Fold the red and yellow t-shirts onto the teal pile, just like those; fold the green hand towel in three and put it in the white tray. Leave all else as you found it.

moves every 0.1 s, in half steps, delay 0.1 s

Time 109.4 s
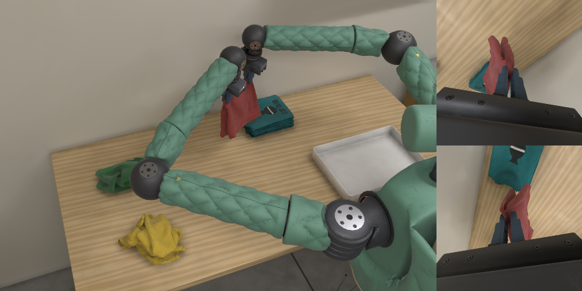C543 R527774631493598519584516448007e658726610 L508774601490596525417479551007e455747479

R481494527507474496500 L511496512509472494500e503508516
R481498527507472496500 L511496512509472494500e503508516
R479496527507472496500 L511496514509474494500e503506516
R479498527507472496500 L513496513509474494500
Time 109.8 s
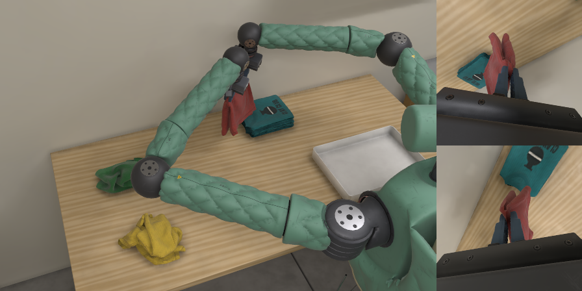C543 R522774637492597522593515466007e653727608 L510774604489595529408480533007e455747481

R479496525509474496500 L514496515509474494500
R478498523509474496500 L514496515509474494500
R480496521509474496500 L514496515509474494500
R480496523509472494500e457512483 L514496517508472492500
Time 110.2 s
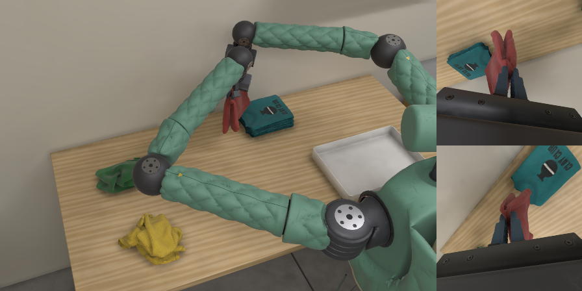C543 R517774643490596526598513486007e648728607 L512774607488594533402483513007e456748484

R480496519509472494500e455514483 L512496518508474492500
R478498519509474494500e453516482 L512498518510474492500
R478498519509474496500e455514483 L514496517511474494500
R477498517509474496500 L514498519508474492500
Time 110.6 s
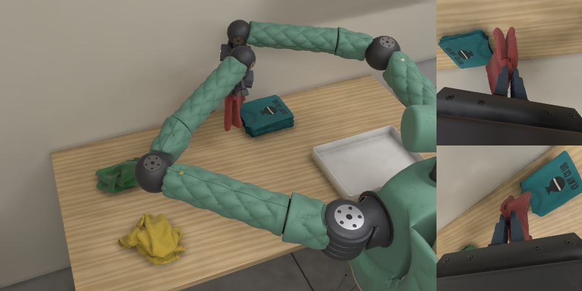C543 R512774647490595529599509506007e642727604 L514774611487592536401489493007e457749487

R479496517509474494500 L515496521508474492500
R481496514509474494500 L513496522510474492500e507506521
R480498513509474494500 L513496520510476492500e506506519
R482496512509476494500 L510496518508478492500e506508519
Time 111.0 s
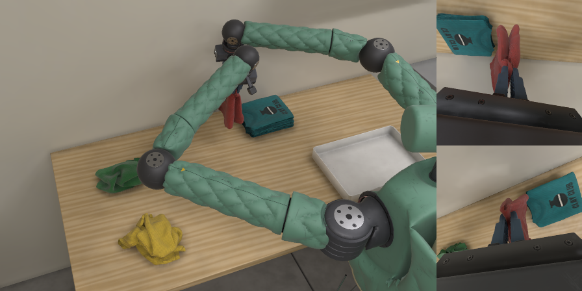C543 R506774652488594533596503528007e637728602 L516774617485590540404497471007e459749491

R484498510507480494500 L510496518509480494500
R489496506505486497500 L509494514507486494500
R495498503505490497500 L508496508505490497500
R500496502504494499500
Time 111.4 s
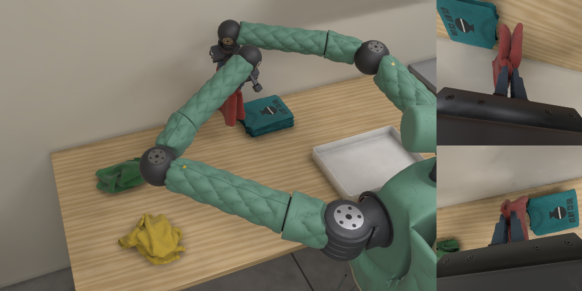C543 R503774653487593535592498538007e634729600 L517774620484589542408502462007e460749493

L504496499500498500500
hold
hold
hold
